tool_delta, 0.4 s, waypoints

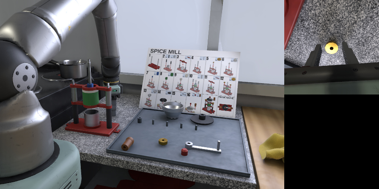R -126 392 998, -1 100 0, -36 0 93, 46. Camera 414, 0 30 95, 100 -1 0

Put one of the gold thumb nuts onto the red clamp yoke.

R500500506500500500500
